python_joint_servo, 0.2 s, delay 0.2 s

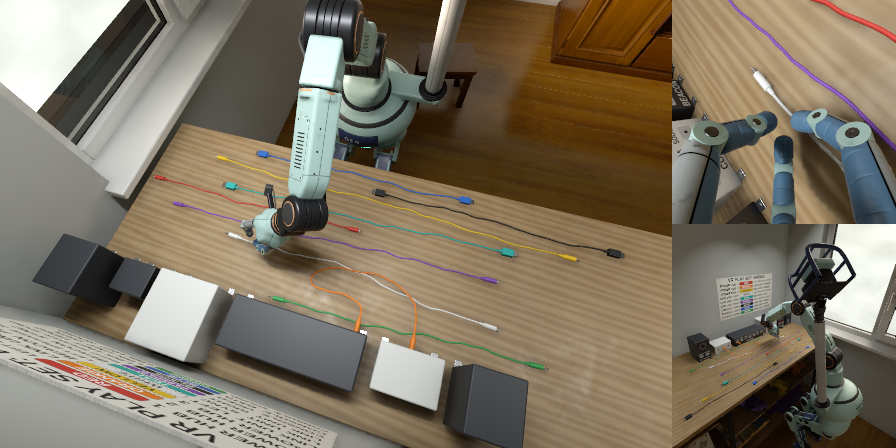R joints -4 26 89 133 -61 116, 541 -120 831, 5 -63 -78, -7 77 -63, 15, tips 0 -15 146, 14 8 147, -14 8 147. Torso joints 97. Base. Camera 789 226 1649, -38 -18 -91, -31 95 -6
arm.servo_j([-0.070, 0.452, 1.558, 2.325, -1.072, 2.019])
arm.gripper.move(0.015)
arm.move_thumb(0.000, -0.015, 0.146)
arm.move_index(0.014, 0.008, 0.147)
arm.move_middle(-0.014, 0.008, 0.147)
torso.move(0.097)
base.move(0.000, 0.000, 0.000)

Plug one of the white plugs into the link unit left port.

arm.servo_j([-0.061, 0.461, 1.559, 2.328, -1.060, 2.020])
arm.move_thumb(0.000, -0.016, 0.147)
